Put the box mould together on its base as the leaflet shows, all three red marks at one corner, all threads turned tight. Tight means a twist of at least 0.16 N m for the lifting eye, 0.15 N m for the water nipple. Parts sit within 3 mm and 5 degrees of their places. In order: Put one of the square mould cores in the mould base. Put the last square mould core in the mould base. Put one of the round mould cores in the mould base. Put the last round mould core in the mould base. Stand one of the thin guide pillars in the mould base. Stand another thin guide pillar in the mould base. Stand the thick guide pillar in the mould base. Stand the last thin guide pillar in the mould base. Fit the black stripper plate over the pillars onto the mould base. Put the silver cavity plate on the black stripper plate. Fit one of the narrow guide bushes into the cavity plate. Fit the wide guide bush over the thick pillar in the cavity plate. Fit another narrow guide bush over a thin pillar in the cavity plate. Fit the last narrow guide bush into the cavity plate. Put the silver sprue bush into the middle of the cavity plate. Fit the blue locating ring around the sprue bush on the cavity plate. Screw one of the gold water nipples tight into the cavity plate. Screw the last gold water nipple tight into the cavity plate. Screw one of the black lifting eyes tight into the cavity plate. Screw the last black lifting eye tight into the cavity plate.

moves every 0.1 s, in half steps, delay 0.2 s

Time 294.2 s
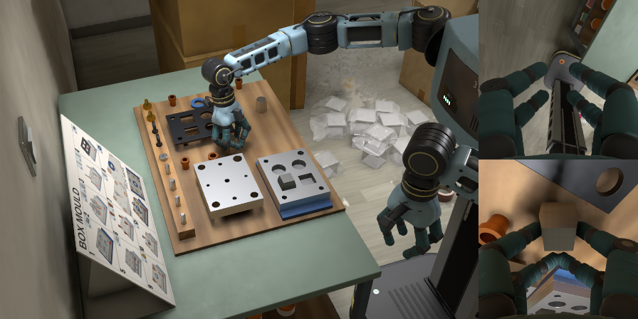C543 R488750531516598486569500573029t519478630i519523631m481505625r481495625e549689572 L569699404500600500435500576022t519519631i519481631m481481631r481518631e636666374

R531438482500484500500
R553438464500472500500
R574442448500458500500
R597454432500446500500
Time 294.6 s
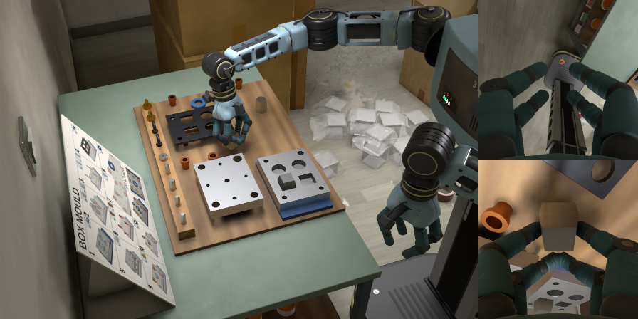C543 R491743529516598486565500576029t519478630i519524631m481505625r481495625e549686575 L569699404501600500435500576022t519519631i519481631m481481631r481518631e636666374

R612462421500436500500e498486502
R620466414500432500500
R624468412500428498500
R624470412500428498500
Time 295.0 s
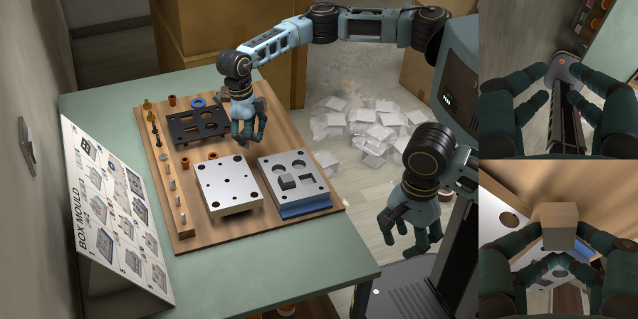C543 R505736518519598492540500592029t519478630i519524631m481505625r481495625e550684577 L569699404501600500435500576022t519519631i519481631m481481631r481518631e636666374

R622470412500428498500
R614476417500432498500
R604486424500438498500
R587506437500448498500
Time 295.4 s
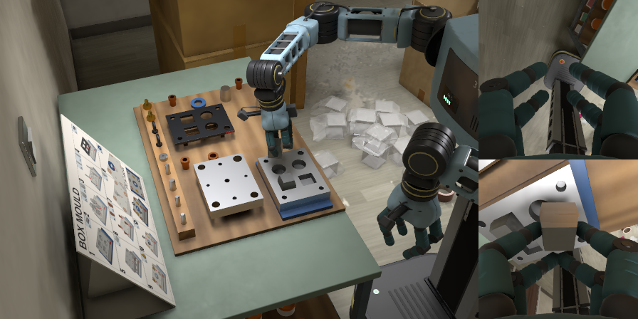C543 R525731504520598500501500600029t519478630i519524631m481505625r481495625e548683572 L569699404501600500435500576022t519519631i519481631m481481631r481518631e636666374

R567524453500460498500
R542536473
R521538486498488500500
R510528497
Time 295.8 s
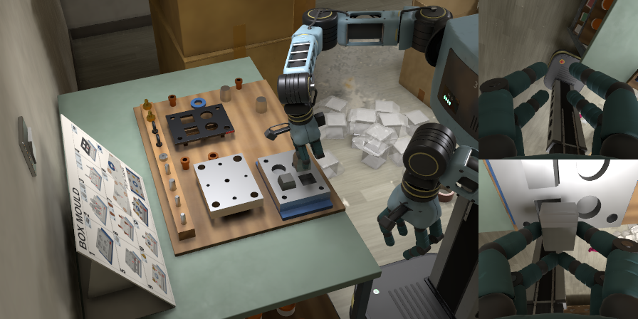C543 R538733494520598506473499596029t519478630i519524631m481505625r481495625e547684564 L569699404500600500435500576022t519519631i519481631m481481631r481518631e636666374

hold
hold
hold
hold
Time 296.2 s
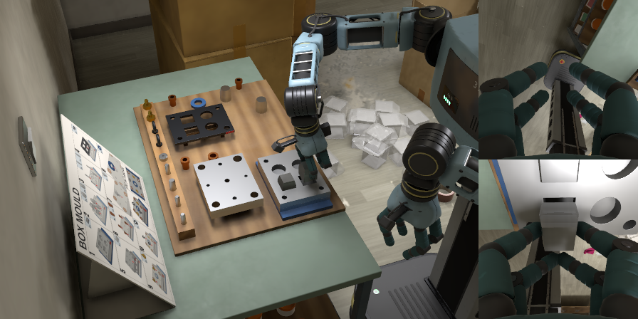C543 R539738493520598507470500595029t519478630i519524631m481505625r481495625e547686564 L569699404500600500435500576022t519519631i519481631m481481631r481518631e636666374

hold
hold
R500498502
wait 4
R502500502500498502500
R502504502502498504500
R502508502
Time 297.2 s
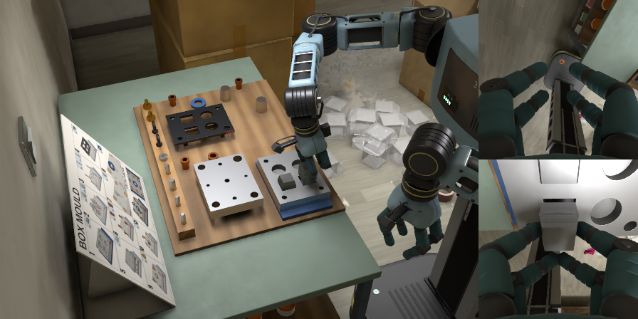C543 R539738493520598506470500595029t519478630i519524631m481505625r481495625e547686564 L569699404500600500435500576022t519519631i519481631m481481631r481518631e636666374

R502510502
R502512502
R502512502
R502512504
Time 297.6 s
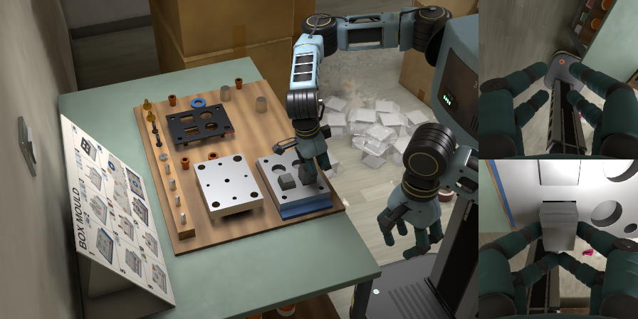C543 R539740493519598508469499595029t519478630i519524631m481505625r481495625e547687564 L569699404500600500435500576022t519519631i519481631m481481631r481518631e636666374

R502514504
R502518502t500520493i500467485m500487493r500513493
R500512500t500508497i500485495m500494497r500506497
Rt500499500i500501500m500501500r500499500
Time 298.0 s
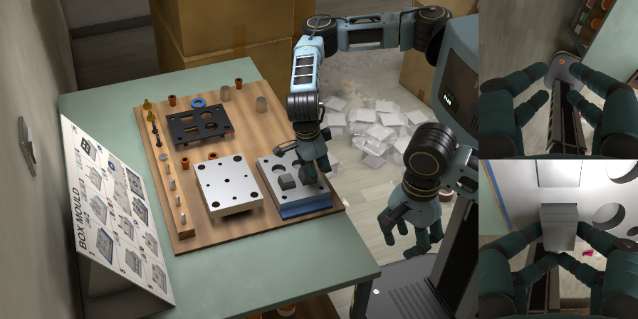C543 R539742494519598508469498595029t519478630i519524631m481505625r481495625e547688564 L569699404500600500435500576022t519519631i519481631m481481631r481518631e636666374

Rt500497500i500503500m500503500r500497500
Rt500496500i500505500m500504500r500496500
Rt500492500i500507500m500515503r500485503
Rt500491501i500507500m500518505r500483505
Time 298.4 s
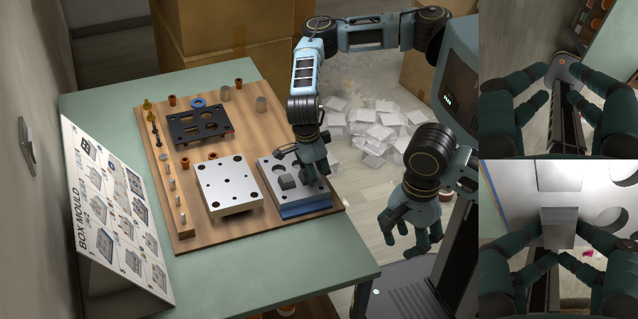C543 R539743493519598508469498595034t519476630i519526631m481508626r481492626e547688564 L569699404500600500435500576022t519519631i519481631m481481631r481518631e636666374

Rt500491501i500507500m500517505r500483505
Rt500492501m500511503r500489503
Ri500499500m500507501r500493501
Rt500493501i500497500
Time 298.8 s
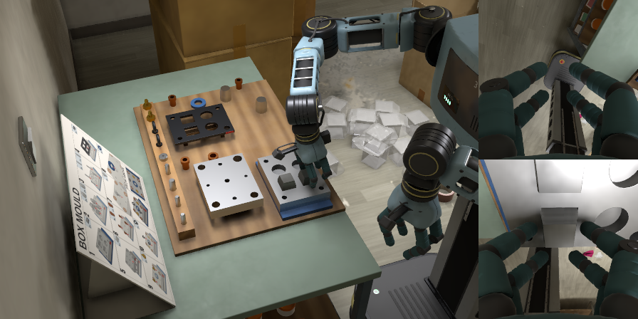C543 R539743494519598507470499595047t519470631i519533631m481524630r481476630e547688564 L569699404500600500435500576022t519519631i519481631m481481631r481518631e636666374

Ri500496500r500497500
Rt499493501
R502500502
hold
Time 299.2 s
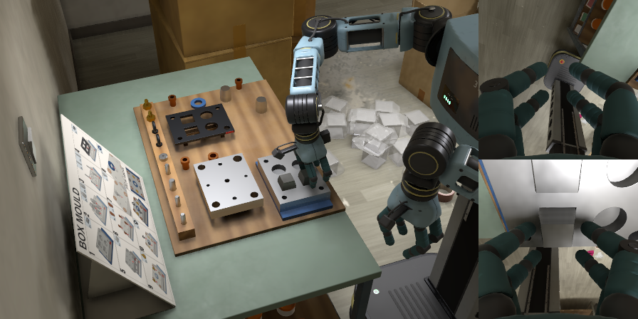C543 R539743494519598507470499595049t519466631i519531631m481529631r481471631e547688564 L569699404500600500435500576022t519519631i519481631m481481631r481518631e636666374

Rt500499500
R502500502
Rt500501500
Rt500502500
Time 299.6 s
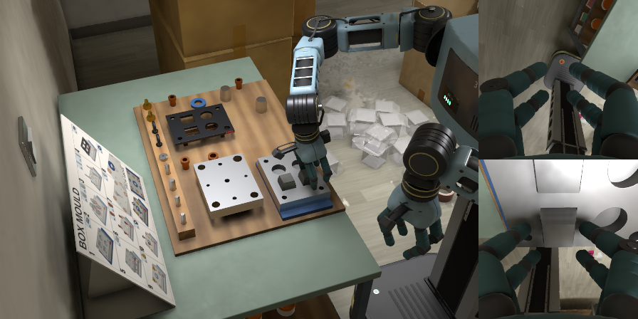C543 R539743494519598507470499595051t518463631i519530631m481529631r481471631e547688564 L569699404500600500435500576022t519519631i519481631m481481631r481518631e636666374

Rt500503500
hold
Rt501504500
hold
Rt501503500
Rt500503500
hold
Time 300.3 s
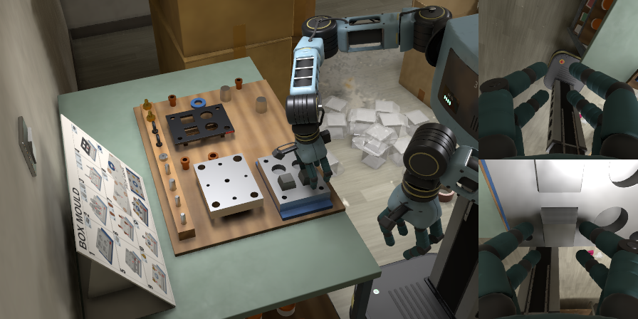C543 R539743493519598507469499595046t519468631i519530631m481529631r481470631e547688564 L569699404500600500435500576022t519519631i519481631m481481631r481518631e636666374

hold
R500488504
R500474504
R500452504
R501434508500502502500t500501500
R494432525500508502500
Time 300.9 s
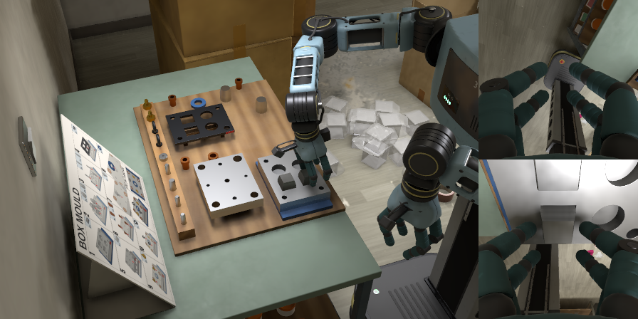C543 R539740494519598507470499595045t519469631i519530631m481529631r481470631e547687564 L569699404500600500435500576022t519519631i519481631m481481631r481518631e636666374

R487438543498516502500t500505500i500495500m500496501r500504501
R476460572498526504500t500505500
R467478597498534506500t500506500i500495500m500495500r500505500
R457498622498542506500t500503499i500496499m500496499r500504499
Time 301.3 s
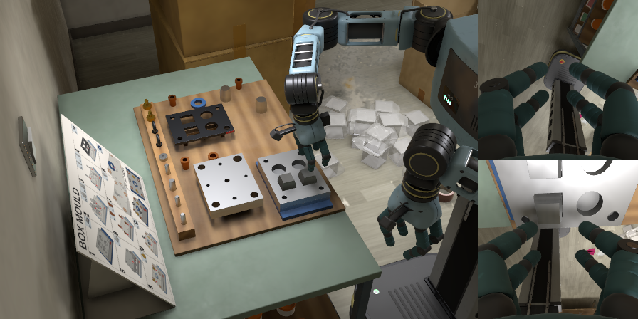C543 R537730499517598505476499597038t519473631i519527631m481527631r481473631e548683570 L569699404500600500435500576022t519519631i519481631m481481631r481518631e636666374

R452510636501546508500t500510497i500486496m500486496r500514496
R451516642501548508500t500504499i500495499m500495499r500506499
R451518644501550510500t500507498i500489497m500489497r500511497
R451518644503550510500t500496502i500505502m500506502r500495502
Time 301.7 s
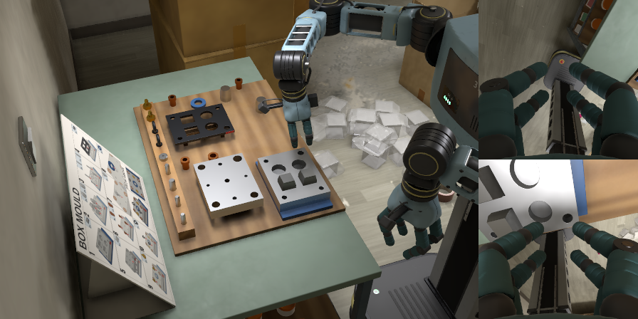C543 R529730519514599500501499600021t519481629i519518629m481518629r481482629e555682588 L569699404500600500435500576022t519519631i519481631m481481631r481518631e636666374

R449520644503550510500i500506502r500494502
R449518644503550510500
R449520644505550510500
R451518644505550510500t500499500
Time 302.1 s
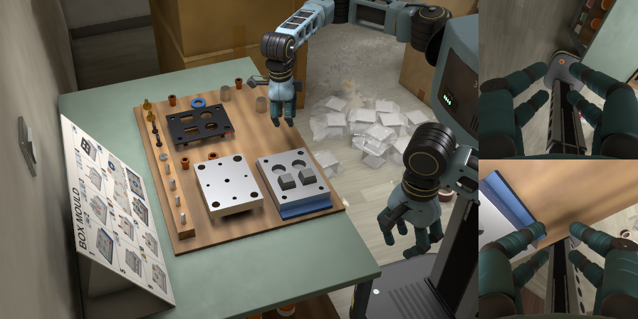C543 R521734542509600498529500596028t519478631i519522631m481522631r481478631e566682602 L569699404500600500435500576022t519519631i519481631m481481631r481518631e636666374

R451520642505550510500
R454524632505546510500
R459528616507542508500
R469528591506532506500
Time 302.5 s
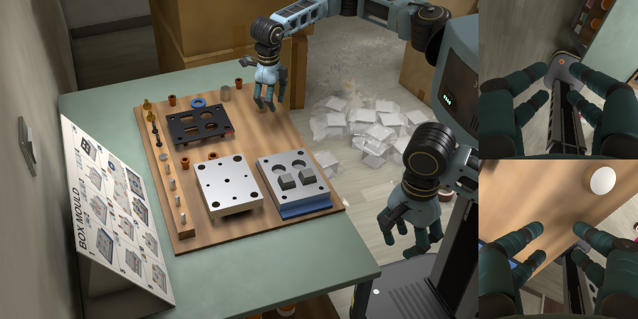C543 R512737565503600498554500584030t519477631i519523631m481524631r481477631e574681609 L569699404500600500435500576022t519519631i519481631m481481631r481518631e636666374

R477524566504524506500
R489514537
hold
hold
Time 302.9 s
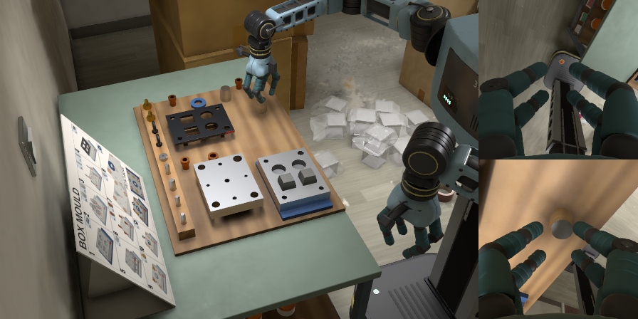C543 R508741578501600499567500575031t519477631i519523631m481524631r481477631e577682611 L569699404500600500435500576022t519519631i519481631m481481631r481518631e636666374

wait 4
R502500498
hold
hold
R502498498
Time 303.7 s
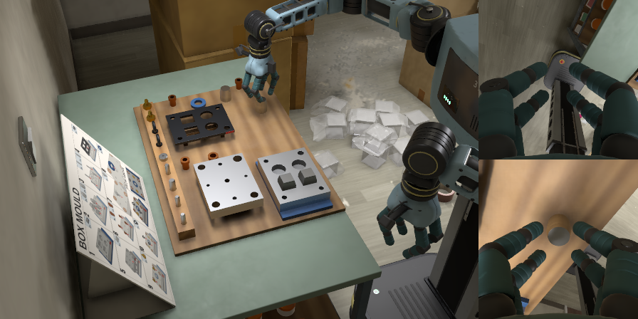C543 R507742578500600500567500574031t519477631i519523631m481524631r481477631e577682611 L569699404500600500435500576022t519519631i519481631m481481631r481518631e636666374

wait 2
R504512500
R506528500
R508542499
R506546500
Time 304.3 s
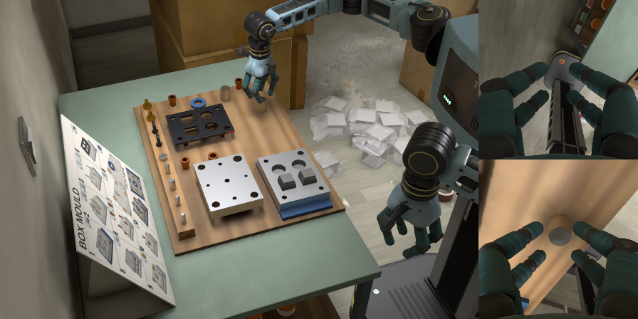C543 R507743578500600500567500574031t519477631i519523631m481524631r481477631e577682611 L569699404500600500435500576022t519519631i519481631m481481631r481518631e636666374

R504540500
R504532500
R504520500
hold
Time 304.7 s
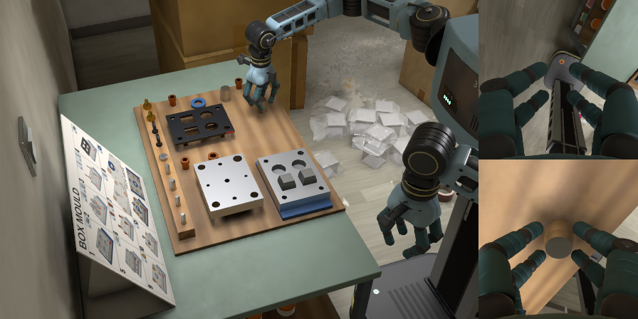C543 R508750578500600500567500574031t519477631i519523631m481524631r481477631e577683610 L569699404500600500435500576022t519519631i519481631m481481631r481518631e636666374

R502502500
Rt500507500i500494500m500494500r500506500
Rt500506500i500495500m500495500r500505500
Rt500506498i500491497m500491497r500509497
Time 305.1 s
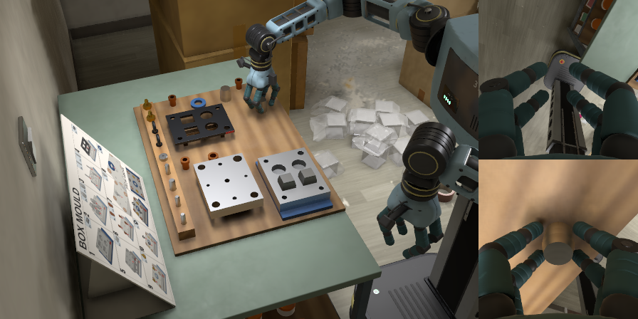C543 R508752578500600500567500574029t519478631i519523631m481523631r481478631e577684610 L569699404500600500435500576022t519519631i519481631m481481631r481518631e636666374

Rt500505500i500495500m500495500r500505500
Rt500505500i500495500m500495500r500505500
Rt500498501i500502501m500500501r500498501
Rt500504498i500492497m500492497r500508497
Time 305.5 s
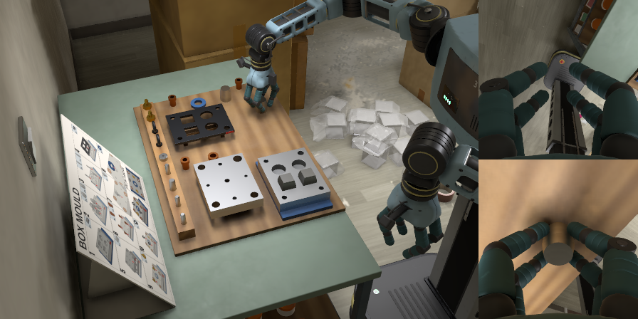C543 R508751578500600500567500574016t519484631i519517631m481516631r481484631e577684610 L569699404500600500435500576022t519519631i519481631m481481631r481518631e636666374

Rt500511495i500482492m500483492r500517492
Rt500516492i500475488m500477488r500524488
Rt500512494i500481491m500482491r500519491
Rt499508497i500486494m500487495r500514494
Ri500485493
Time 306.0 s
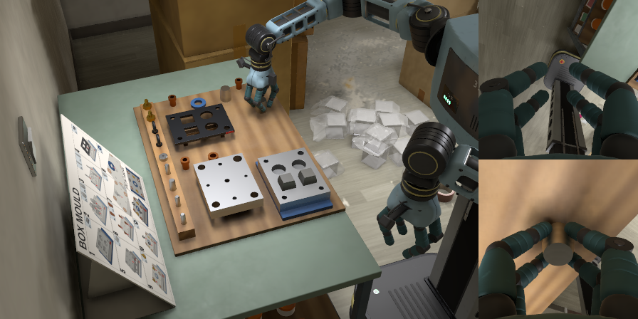C543 R508752578500600500567500574012t520487629i519514630m481512629r481488629e577684610 L569699404500600500435500576022t519519631i519481631m481481631r481518631e636666374

hold
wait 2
R504486494500502500500
R507474483500504500500
R513460463500508500500
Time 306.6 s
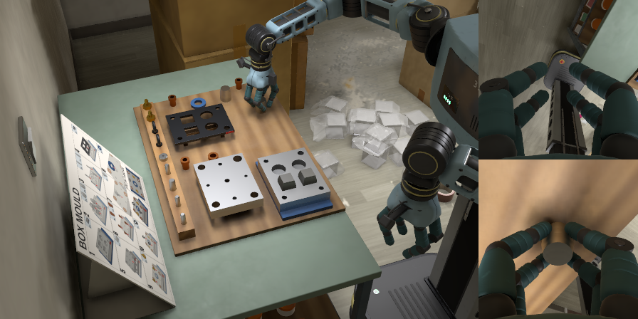C543 R508752578500600500567500574012t519486630i519514630m481513630r481487630e577684610 L569699404500600500435500576022t519519631i519481631m481481631r481518631e636666374

R521454440500512500500e490490495
R529454413500518500500t499510496i500483492m500486493r500515493e481492487
R538462391500522500500t499512495i500480491m500483492r500517492e470492480
R542468374500526498500t499513494i500478489m500481491r500520490e462502471
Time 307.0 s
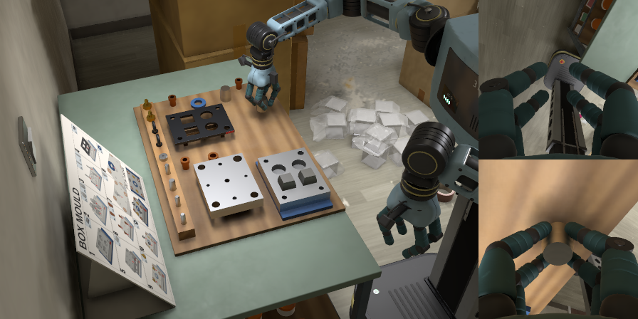C543 R510746572500600500571500571012t519486630i519514630m481513630r481487630e576682610 L569699404501600500435500576022t519519631i519481631m481481631r481518631e636666374

R544472366500528498500e453502464
R545474362500530498500e448508456
R545474360500530500500e444508448
R547476360500530500500e439510437
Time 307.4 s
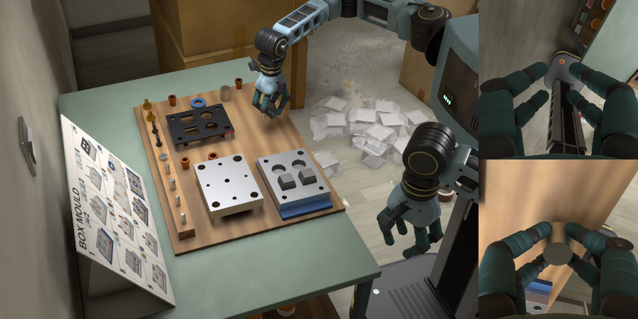C543 R516741552500600500580500560012t520486629i519514630m481512629r481488629e569682605 L569699404501600500435500576022t519519631i519481631m481481631r481518631e636666374

R547476360498530500500e438504431
R546476364498528500500e438506419
R544478368498528500500e441504414
R541490382500526500500
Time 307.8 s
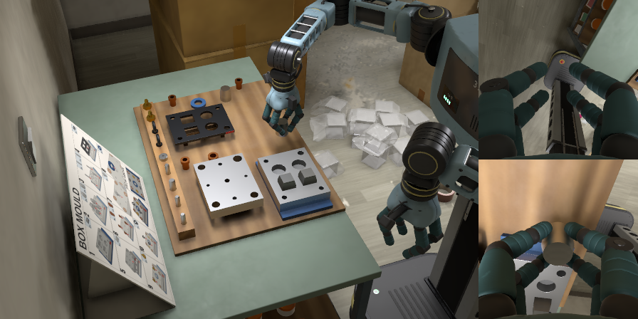C543 R523738529500600500589500546012t520486629i519514630m481512629r481488629e560683594 L569699404501600500435500576022t519519631i519481631m481481631r481518631e636666374

R534504401498522500500
R527514430498516500500
R519518454
R510512477
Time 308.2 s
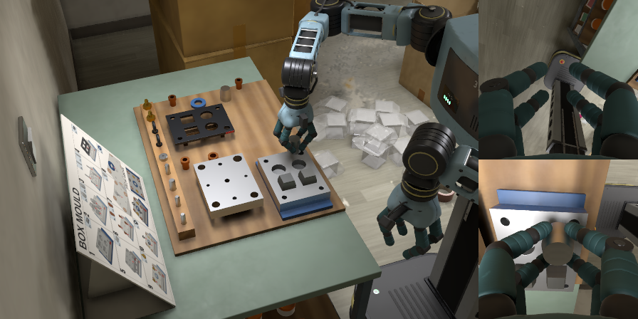C543 R529737511500600501595500533012t520486629i519514630m481512629r481488629e553685582 L569699404500600500435500576022t519519631i519481631m481481631r481518631e636666374

R505506492500502500500
hold
hold
Ri501478488m501482491r501519490
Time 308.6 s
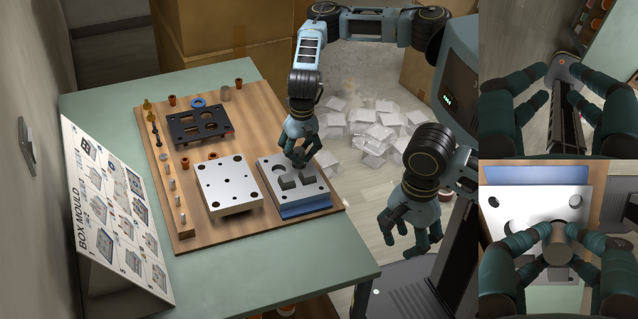C543 R531739506500600500595500530012t520486629i519514630m481512629r481488629e552686580 L569699404500600500435500576022t519519631i519481631m481481631r481518631e636666374

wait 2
Ri501478489m501482491r501519490
Ri501478489m501482491r501519490
R502496504i501478489m501482491r501519490
Ri501478489m501482491r501519490
Ri501478489m501482491r501519490
Ri501478489m501482492r501519491
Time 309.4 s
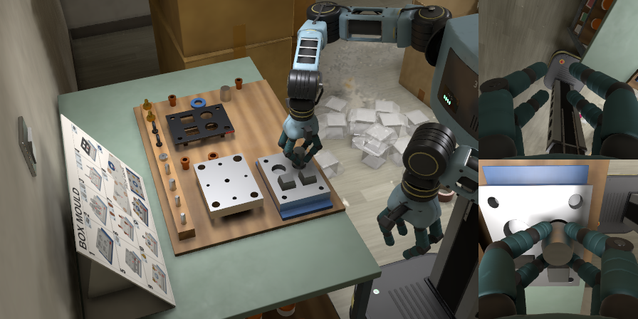C543 R531739506500600500595500530011t520486629i519514630m481512629r481488629e552686580 L569699404500600500435500576022t519519631i519481631m481481631r481518631e636666374

Ri501478489m501482492r501519491
Rt498512495i501478489m501482491r501519490
R502500500i501478489m502482491r501519490
R502502500i502478489m502482491r502519491
R504506500i502478489m502482491r502519491
R504510500i502478489m502482491r502519491
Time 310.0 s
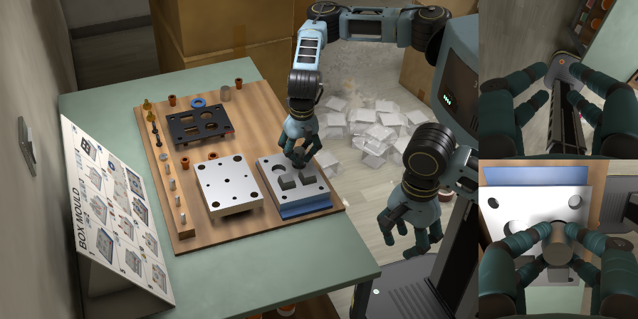C543 R531740506500600500595500530012t519486630i519514630m481512629r481488629e552686580 L569699404500600500435500576022t519519631i519481631m481481631r481518631e636666374

R504512500i502478489m502482491r502519491
R502512502i502478489m502482491r502519491
R502512502i502478488m502482491r502519490
R502512502i502478488m502482491r502519490
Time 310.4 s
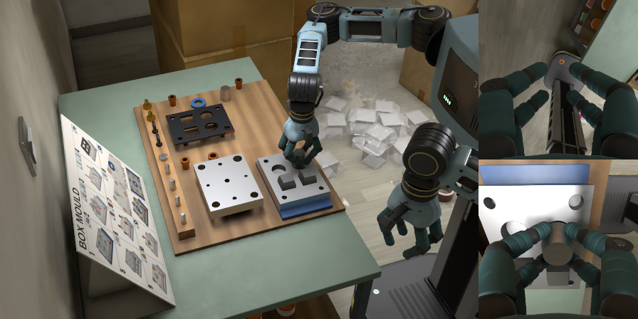C543 R531742506500600500595500530012t519486630i519514630m481512629r481488629e552687580 L569699404500600500435500576022t519519631i519481631m481481631r481518631e636666374

R502514502t499510496i501482491m501486493r501516492
R502510502t500504499i501493498m501494498r501506498
Rt500499500i500501500m500501500r500499500
Rt500497500i500503500m500503500r500497500
